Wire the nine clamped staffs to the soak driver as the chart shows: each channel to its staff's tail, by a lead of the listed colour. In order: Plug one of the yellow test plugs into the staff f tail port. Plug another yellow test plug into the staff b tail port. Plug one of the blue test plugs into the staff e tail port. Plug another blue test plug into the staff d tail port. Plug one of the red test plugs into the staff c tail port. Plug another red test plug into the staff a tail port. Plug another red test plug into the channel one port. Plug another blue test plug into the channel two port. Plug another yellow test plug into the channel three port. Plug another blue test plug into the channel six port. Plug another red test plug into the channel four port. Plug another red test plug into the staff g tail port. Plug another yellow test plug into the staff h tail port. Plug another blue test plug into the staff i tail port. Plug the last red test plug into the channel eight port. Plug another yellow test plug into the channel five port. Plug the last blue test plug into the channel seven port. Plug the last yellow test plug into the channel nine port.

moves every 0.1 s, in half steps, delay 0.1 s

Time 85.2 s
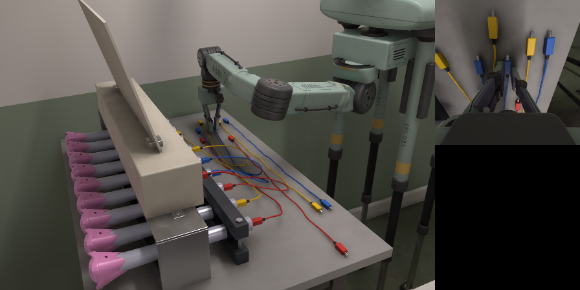C527 R489642571500600500592500539012e532590491

R506412463500472500500e530450485
R508424436500466500500e545458468
R508446414500464498500e557470454
R507464397500464498500
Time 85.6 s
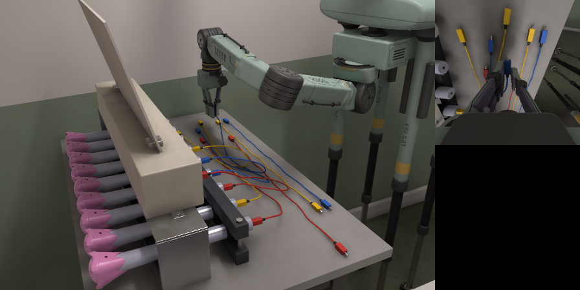C527 R490625560499600501583501556012e541581485

R506472393498464500500
R508476393498466500500
R512476392498466498500e568492456
R518476391500464498500e572490459
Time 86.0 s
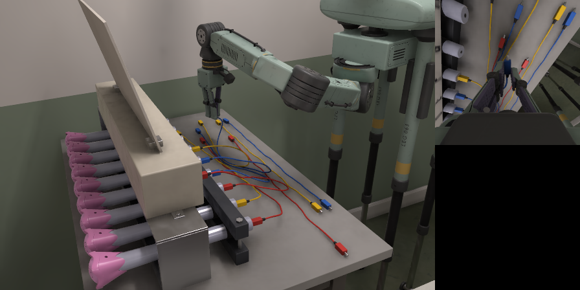C527 R492619538499600500565500576012e555580474

R521478395500464500500e573492463
R523478397500466500500e572494468
R527476396498464498500
R529476398498464498500
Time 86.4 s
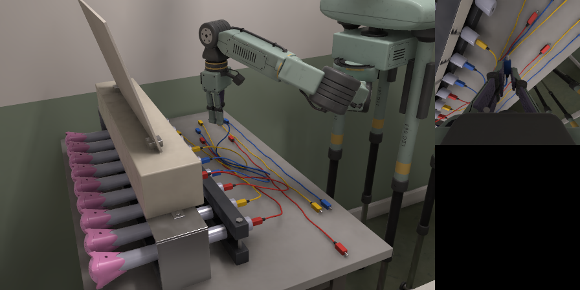C527 R496614516499600501544500590012e571579467

R529476396498464500500e566494481
R527478394500464500500e562492485
R523476395500466500500e553494489
R513476394500466498500e538492496
